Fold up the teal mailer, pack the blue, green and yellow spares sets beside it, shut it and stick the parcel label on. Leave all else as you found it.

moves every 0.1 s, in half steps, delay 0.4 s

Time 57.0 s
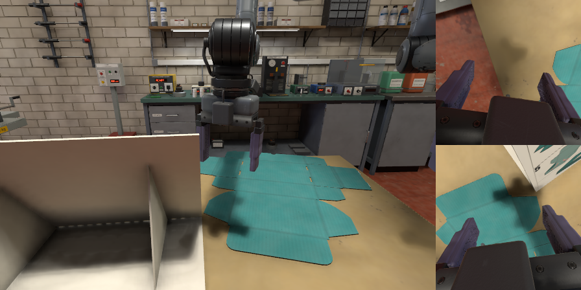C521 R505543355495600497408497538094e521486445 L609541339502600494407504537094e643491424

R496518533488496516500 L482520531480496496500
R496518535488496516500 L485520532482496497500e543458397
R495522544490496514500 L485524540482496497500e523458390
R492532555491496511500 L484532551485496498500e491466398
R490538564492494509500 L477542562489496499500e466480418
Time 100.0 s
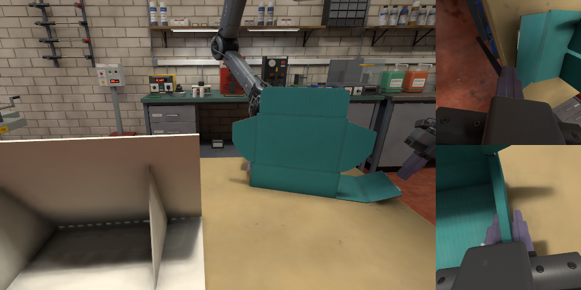C521 R528580416482586453404495527015e507482507 L629574392460591512415458533000e686475444

L462472512509500531500
L468456510507500529500
L462456514507502523500
L455470516505502517500
L458506513503500510500
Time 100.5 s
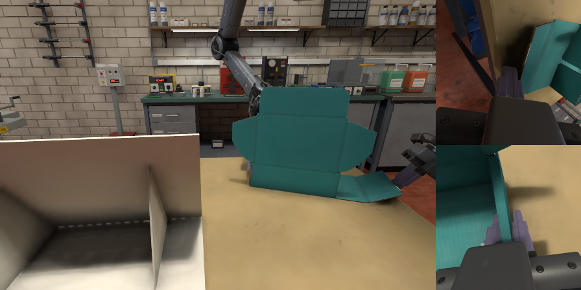C521 R528580416482586453404495527015e507482507 L623580393444581516422442522000e681480439

L468538512
L479546507
L487536504
L487504504
L483472507500500500540
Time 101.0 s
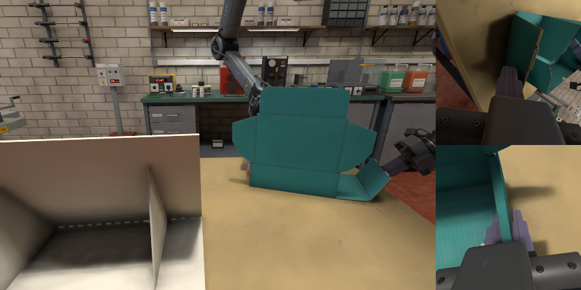C521 R528580416482586453404495527015e507482507 L613574396432571520432429520000e679481439

L474456510500500500540
L468454512500500500540e496496533
L466460513500500500540
L468466512500500500540
L466472513500500500537
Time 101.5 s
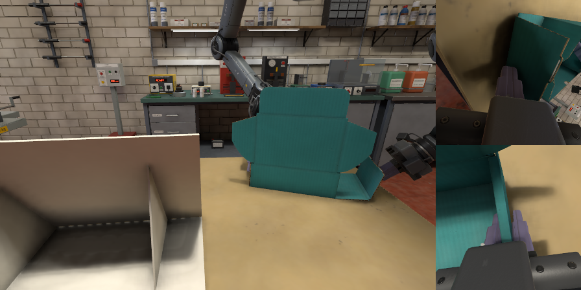C521 R528580416482586453404495527015e507482507 L609576397432571520432429520000e676483438

L460478514
L456486514
L456492514
L456498514
L456500514
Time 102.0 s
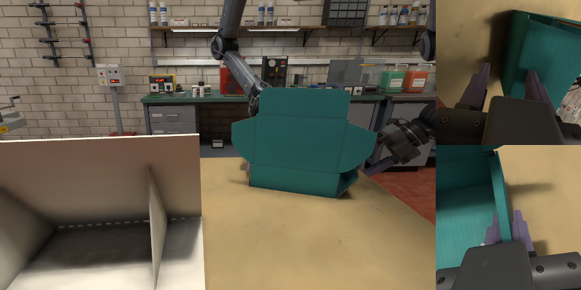C521 R528580416482586452404495527015e507481507 L600566400432571520432429519059e674482445

L456502514494496495500
L454504514486492490500
L466510511479490473500
L478512505473490460500
L488512502473492460500e478478563
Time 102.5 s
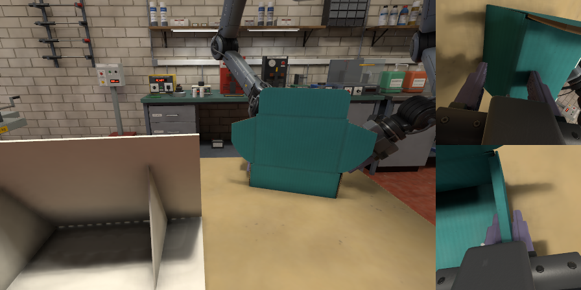C521 R528580416482586453404495527015e507482507 L588565403432571519432430520060e669483447

L494512502475492466500e490484541
L498512501477492467500
L499514498475494468500e505504488
Re500502494 L499516496473496468500e494514473
L501518497472496469496e476522470
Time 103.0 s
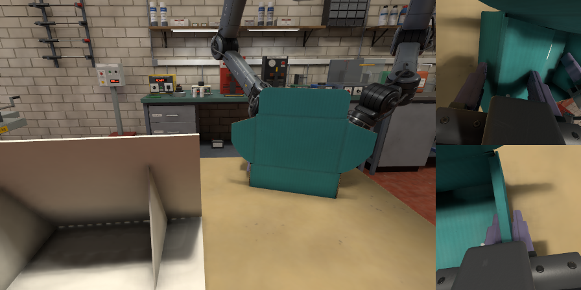C521 R528580416482586452404495527015e507482507 L581567405454589497414456526060e663480462

L502524493469496474500e462520478
L505532490466498479484e460516485
L510534486464500486500
L511530488467500494490
L512524490476500497482
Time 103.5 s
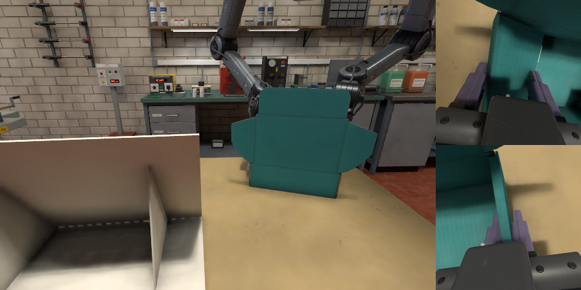C521 R528580416482586452404495527015e506481507 L580571404480594474405488527060e661482460

L519514492486500494460
L515508495492500494490
L508508500497500497490
L508508500496498495493
L508506500498498492493
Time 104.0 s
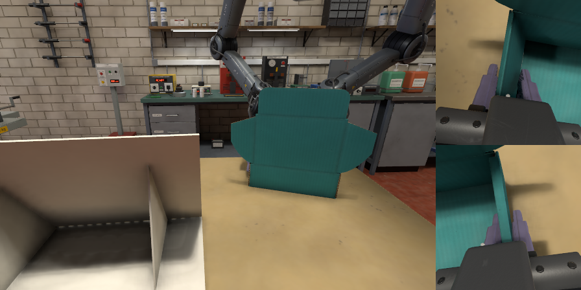C521 R528580416482586452404495527015e506481507 L584577400489585449404504528026e655484457

L506504498498498494478
hold
hold
hold
hold
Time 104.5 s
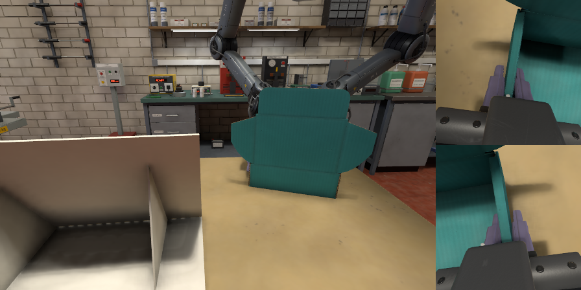C521 R528580416482586452404495527015e506482507 L585578400489585448404505528014e656484457

hold
L505510496496498493507
L505518496
R496510501 L505526496
L508534498
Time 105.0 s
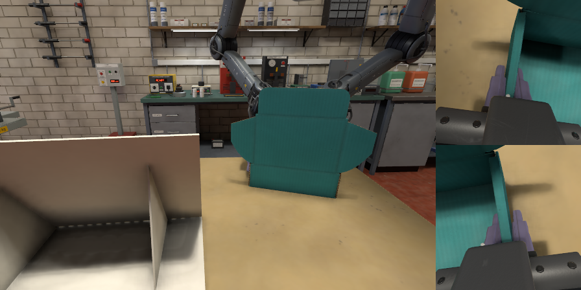C521 R528580416482586452404495527015e506481507 L585578400488585449404503529013e657484457

L506536498498500492507
L506538498
L505534496494500495507
L505530496
L505518494
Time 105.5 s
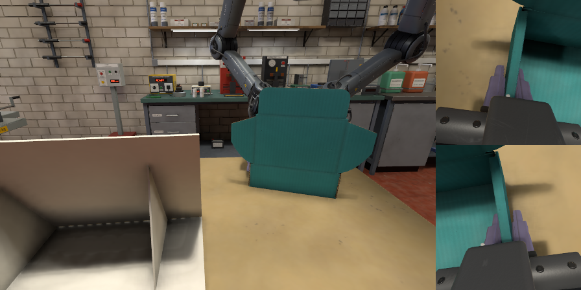C521 R528580416482586452404495527015e506481507 L585580400488585449404504528015e656484457

L505508494
L505506494
L503506495491500499500
hold
hold
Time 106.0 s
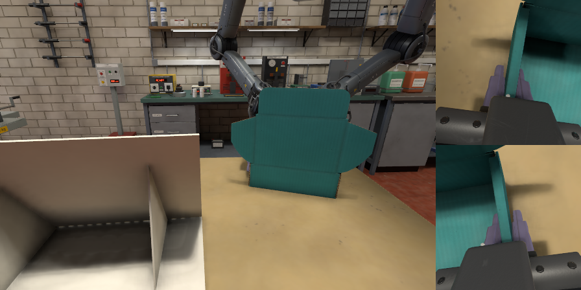C521 R528580416482586452404495527015e506481507 L585580401490586451404505528015e655484457

R496510501495500506521 L503506495491500499521
hold
hold
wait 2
R498510501497500503500
R498496501 L503496497
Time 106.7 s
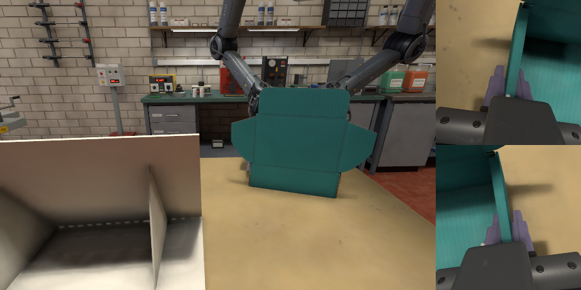C521 R528580416482586452404495527015e506481507 L585580401490586450404505528015e655484457

R498468501 L501470497
R496432501 L502436499498502501500
R489404504500500500500 L503406501503506501500e541484512
R463416509506498498540 L517410501515516502500e568480498
R424456519511498496540 L539432503532534503500
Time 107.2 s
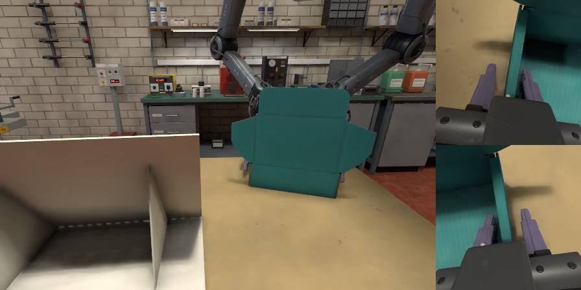C521 R527579416481585452404493527036e506481507 L586579400491585449404506528036e655484457

R410486522511498496540 L545454503536540501500
R433502519509498495540e440460508 L537472503529532499500
R448506516507498496530 L526486504523524501500
R456506514508498498500 L521492502520522502500e511480530
R458506513508500498500 L524492503519520500500e482486550
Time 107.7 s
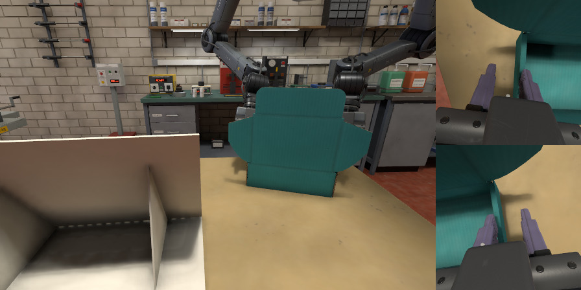C521 R519561419482587455404493526040e494473514 L590559401483591461409501541036e672479457

R454508514508500498500 L522490504519520500500e455496558
R448510514509498495500 L521492502517518501500e430506557
R440510516509498495500 L521494502517518501500e403516551
R436508518509498495500 L520494502517518501500e373524537
R427510521511498495500 L514496504515514500500
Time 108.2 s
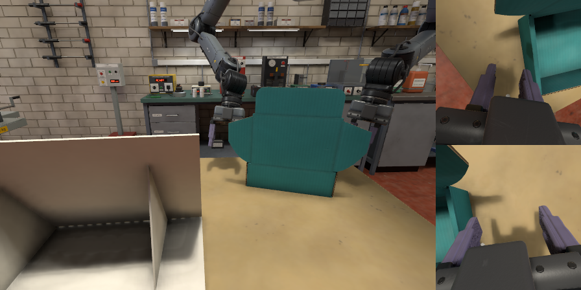C521 R504562423485591461403495524085e482465516 L598554401477596487421489561036e680473460

R405512525515498493500 L506498505
R391516532519498492500 L499500503
R387518533519498492500
R396514530517496493500
R415510524515498493500
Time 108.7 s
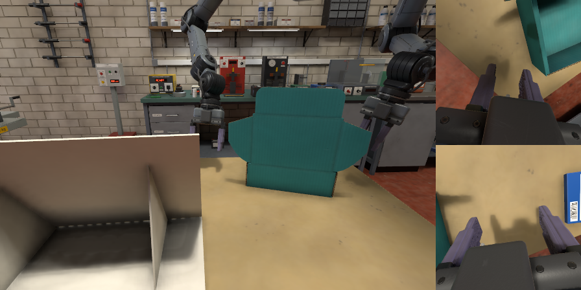C521 R487564428490595469403497522085e475459515 L604552402475597505432479570036e654477471

R447508517510498497500
R477504507
R495502504502500499500
hold
hold
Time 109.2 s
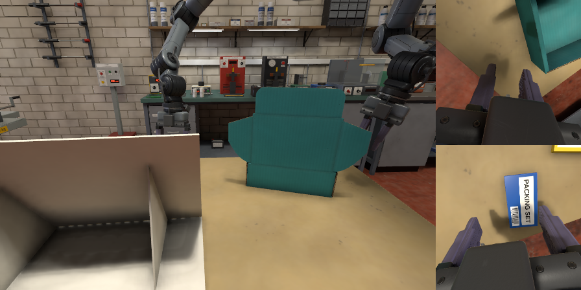C521 R459568436497599484402500520085e466455508 L604552402475597507432478570036e652477471

R499516496500504500500
R496534493500508500500
R496546493500510500500
R494550494501510502500
R494550494
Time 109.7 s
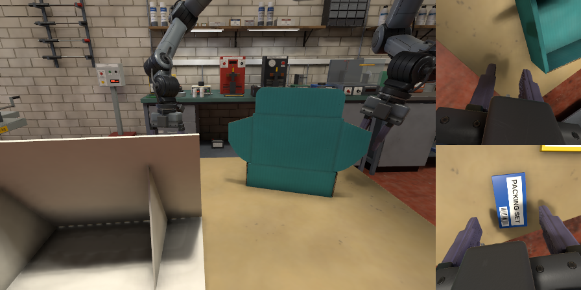C521 R456568437498599486402500519085e465455507 L604552402475597507432478570036e652477471

R498542494
R499524496
hold
hold
R500500500500500500460
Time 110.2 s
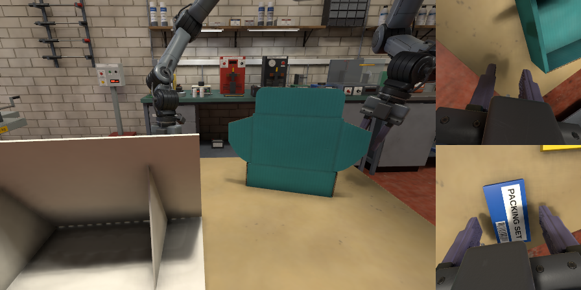C521 R454580435496599487404500527085e471463501 L604552402475597507432478570036e652477471

R500500500500500500460
R502500499500500500460
hold
R500500500500500500460
R500500500500500500460
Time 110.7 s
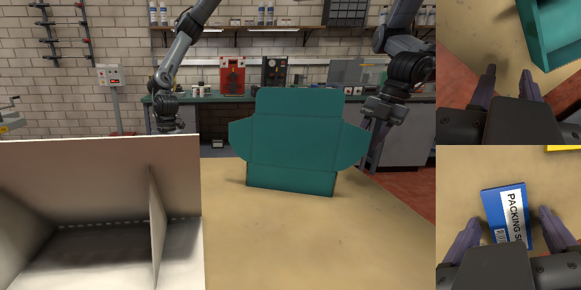C521 R454584434496599487404500527085e472465500 L604552402475597507432478570036e652477471

R500500500500500500490
R500500500500500500490
R500500500500500500490
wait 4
R500470500
R504436501
R521414500
R549408497499500498500
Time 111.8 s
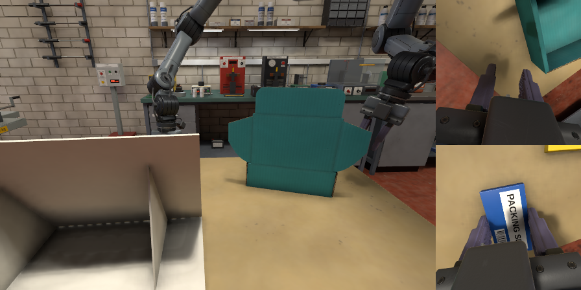C521 R454583434496599487404499527054e472465500 L604552402475597507432478570036e652477471

R589434496e490470528 L502500499
R617466493
R631480491
R632482493
R627482492
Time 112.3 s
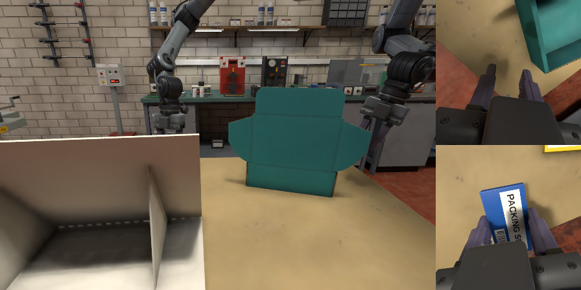C521 R459566434496599486404499527054e467456507 L604552402475597507432478570036e652477471

R629482489
R630484487
R628488481
R625494472e545550469
R624500461e536550449
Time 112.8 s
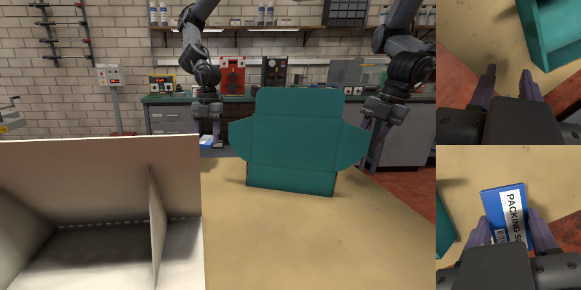C521 R493559432496599486404500527054e474461511 L604552402475597507432478570036e652477471

R620506454e533550431
R619510452e533550417
R618512449e540548408
R614510450e549544409
R596508460e550532424
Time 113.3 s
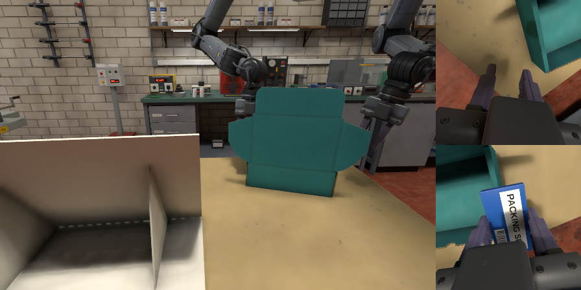C521 R529556426496599487404500527054e487474505 L604552402475597507432478570036e652477471

R572506469
R537502484
R511500496
hold
hold
